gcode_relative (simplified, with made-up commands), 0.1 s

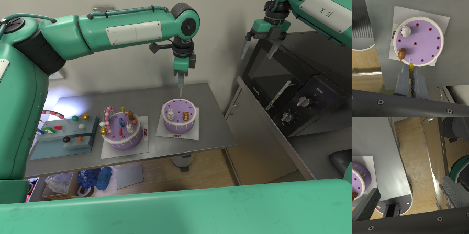R 653 -381 348, 0 1 -100, 0 -100 -1, 110. L 556 -57 295, 0 1 -100, 99 -17 0, 6. Base. Camera 131 -8 632, 61 -4 -79, -7 -100 0

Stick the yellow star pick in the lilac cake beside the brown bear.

T2 G91 G1 X0.7 Y-16.2 Z-17.1 A0.0 B0.0 C0.0 S6.6
